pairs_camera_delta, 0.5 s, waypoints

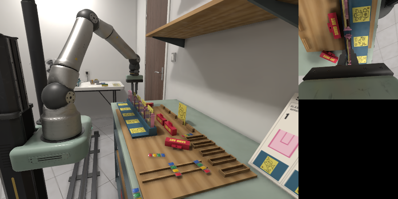R -104 -50 1057, -2 97 25, -95 6 -31, 13. Base. Camera 364, 3 -97 -26

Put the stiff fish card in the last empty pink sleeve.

position x=+36 y=-39 z=-41 rotation rx=+0.1 ry=+0.0 rz=+0.0
